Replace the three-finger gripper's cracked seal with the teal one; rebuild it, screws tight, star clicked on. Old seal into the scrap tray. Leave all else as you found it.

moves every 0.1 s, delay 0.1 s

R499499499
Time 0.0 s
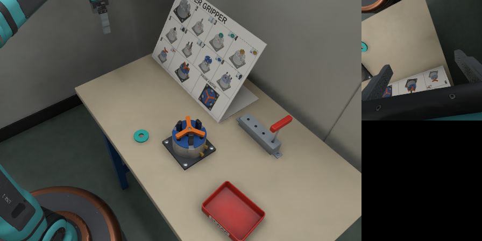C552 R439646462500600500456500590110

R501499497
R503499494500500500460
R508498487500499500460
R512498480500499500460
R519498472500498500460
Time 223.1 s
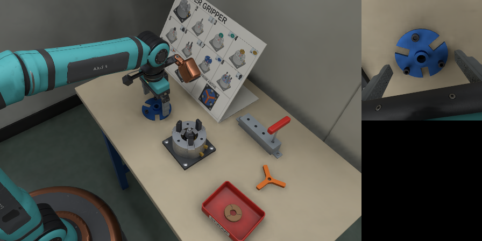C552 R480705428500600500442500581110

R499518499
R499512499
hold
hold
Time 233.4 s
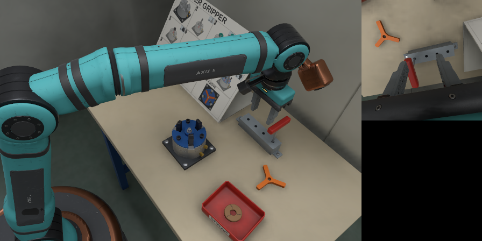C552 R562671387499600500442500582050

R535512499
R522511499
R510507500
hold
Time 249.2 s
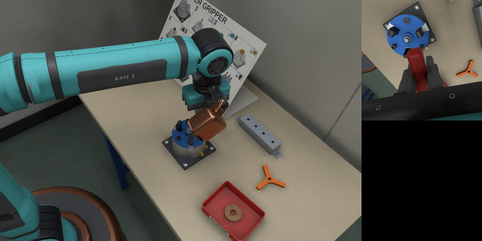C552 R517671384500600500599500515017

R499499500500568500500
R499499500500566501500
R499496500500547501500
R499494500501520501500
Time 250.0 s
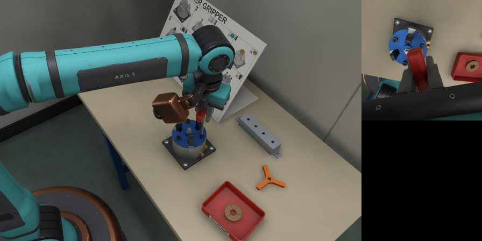C552 R517669384499600500596501473017

R499499500500435499500
R499499499500434499500
R499499499500434499500
R499499500500434499500
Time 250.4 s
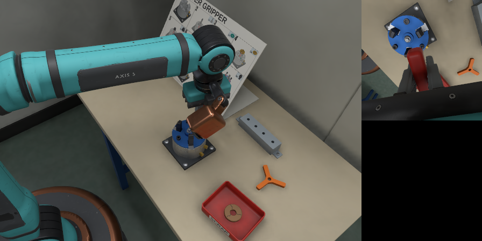C552 R517669384499600500586501550017

R499499500500434499500
R498498500500434499500
R499498499500434499500
R499499499500434500500
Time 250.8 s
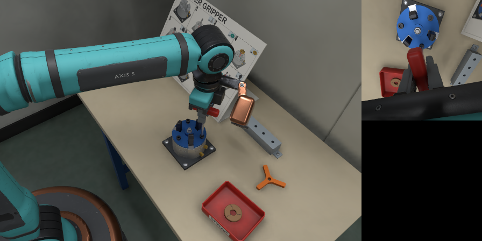C552 R517669384500600499523501597017

R499499499500434500500
R499499500500435500500
R499498500501435500500
R499498500501434500500
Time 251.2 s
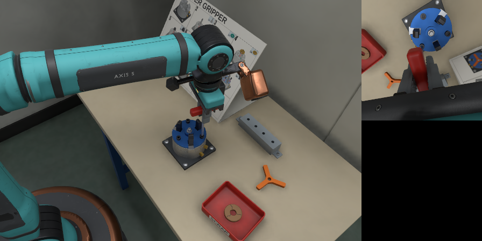C552 R517669384500600499447501584017

R499499499501434500500
R499499500500434500500
R499499500500435500500
R499499500500434500500
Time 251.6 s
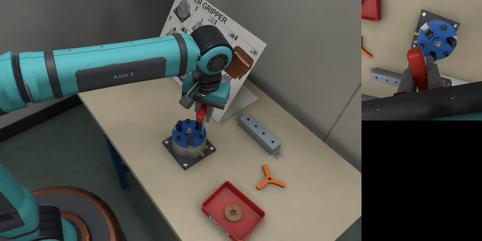C552 R517669384501600500402501520017

R499499500500434500500
R499498499500434500500
R500498500500434501500
R500499500500434501500
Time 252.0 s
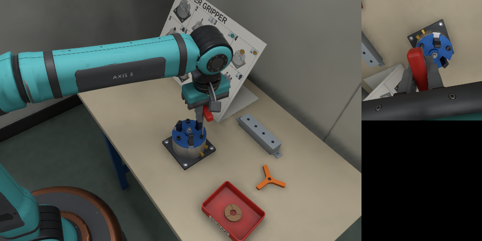C552 R517669384501600500418501443017

R500499500500434501500
R499499500500435500500
R499498499500445500500
R499499499499466500500
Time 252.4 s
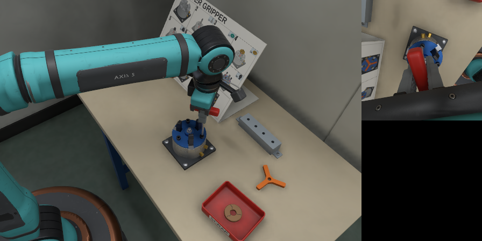C552 R517669384500600501482501402017

R499499499499485500500
hold
hold
hold
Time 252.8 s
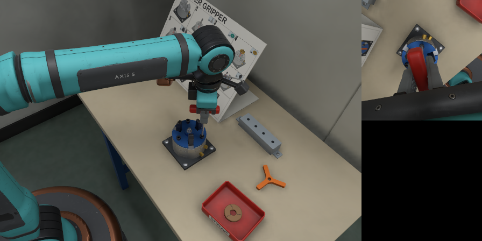C552 R517669384500600500495500400017

R499499500
R499501500
R499503500
R499505500500501500500
R499503500500507500500
R499501500501517500500
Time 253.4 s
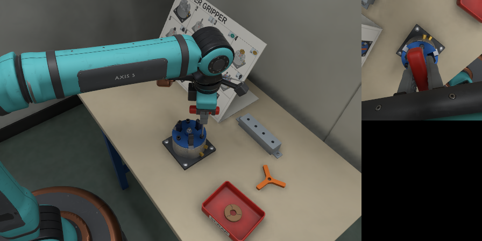C552 R517670384500600500494500400017

R499499500501535500500
R499499500501552500500
R499499500501563500500
R499499500501567500500
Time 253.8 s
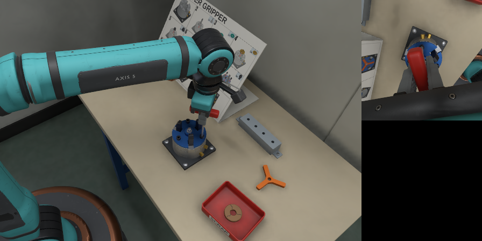C552 R517671384499600500451500413017

R499499500501568499500
R499499500500568499500
R499499500500568499500
R499499500500568500500
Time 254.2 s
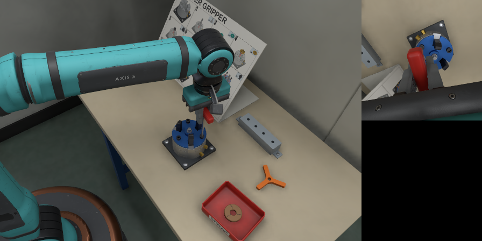C552 R517671384500600500403500478017

R499499500501568499500
R499499500500568499500
R499499500500568499500
R499499500500568500500
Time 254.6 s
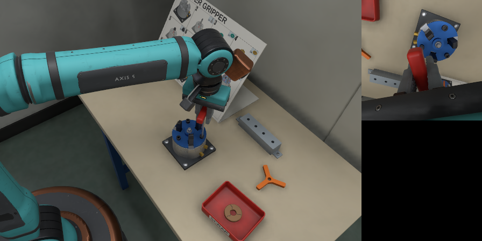C552 R517671384500600500418500557017

R499499500500568500500
R499499500500567500500
R499499500500567500500
R499499500500568500500
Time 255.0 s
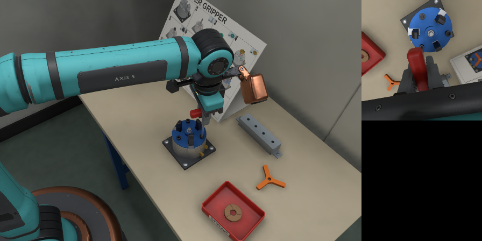C552 R517671384500600500486500599017

R499499500500568500500
R499499500500568500500
R499499500500568500500
R499499501500568501500
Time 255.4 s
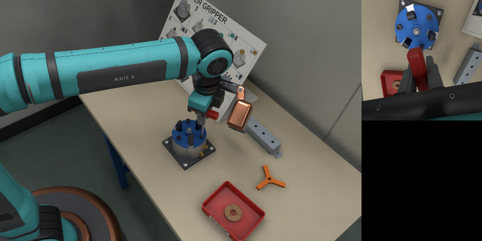C552 R517671384500600500564500577017

R499499501500568501500
R499499500500568501500
R499499500501568500500
R499499500501568500500
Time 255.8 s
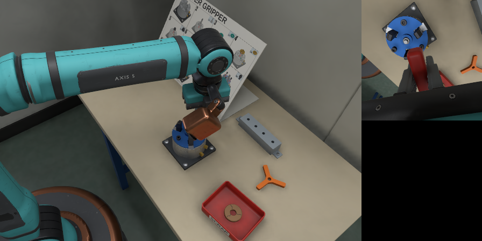C552 R517671384500600500600500504017

R499499500501566501500
R499497500501547501500
R499494500501520501500
R499492500501486500500
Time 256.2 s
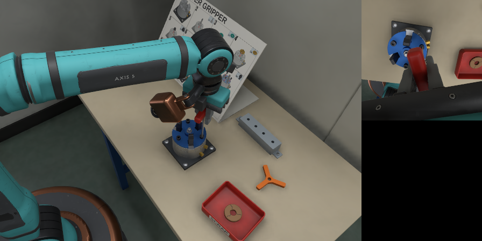C552 R517671384500600500579500439017

R499492500500459500500
R499496500500442500500
R499498500499436500500
R499499500500435499500
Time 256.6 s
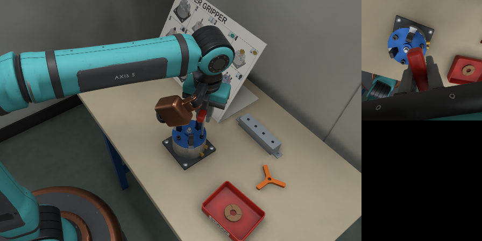C552 R517669384499600500598501483017

R498499500500434499500
R498499499500434499500
R499499499500434499500
R499498500500434499500
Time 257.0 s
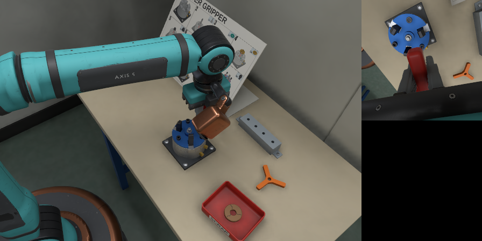C552 R517669384500600500581501559017

R499498500500434499500
R499498500500434499500
R499499499500435500500
R499499499500435500500
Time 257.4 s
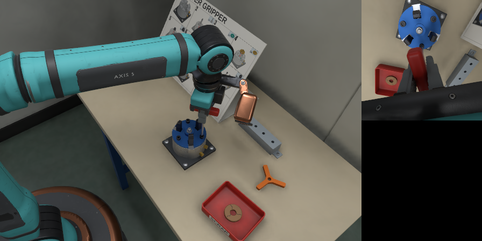C552 R517669384500600500513500599017

R499499500500434500500
R499499500501434500500
R499499500501434500500
R499499499501434500500
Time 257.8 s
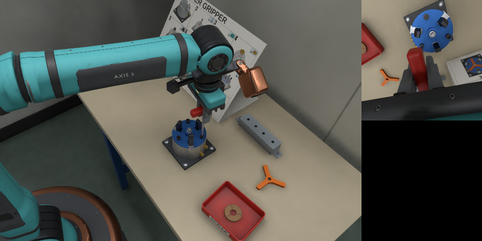C552 R517669384500600500438500579017

R499498499500434500500
R499498500500434500500
R500499500500435500500
R500499500500435500500
